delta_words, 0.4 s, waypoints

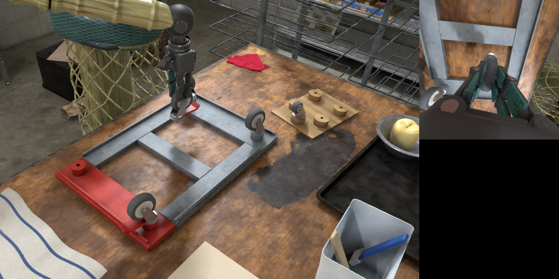R -65 687 1064, 0 100 0, -63 0 78, 22. Base. Camera 876, 2 63 77, 100 -4 0

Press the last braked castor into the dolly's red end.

R left 125 down 5 near 79 tipaway 0 close 21 B500500500
